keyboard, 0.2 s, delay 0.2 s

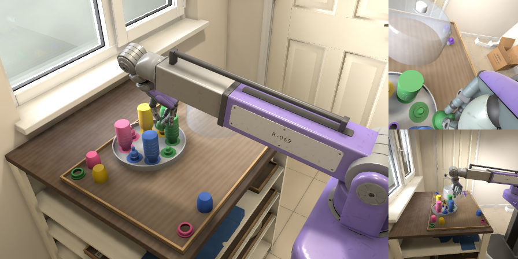R -121 663 935, -24 97 2, 96 24 13, 4, tips 15 39 122, 21 58 122, 4 57 123, -13 52 119, -28 75 108. Base. Camera 856, -2 61 79, 100 3 0

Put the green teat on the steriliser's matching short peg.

> d2 f5 w7 e2 x4
